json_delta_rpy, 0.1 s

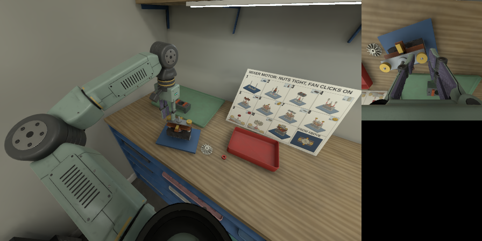R 659 78 1002, 0 0 -100, 51 86 0, 31. Base. Head 3 42. Camera 239 4 1350, 74 4 -67, 5 -100 0

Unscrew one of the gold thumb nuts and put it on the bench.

{"arm": {"rotation": {"roll": 0.0, "pitch": 0.0, "yaw": 0.5}, "grip": 0.11}}
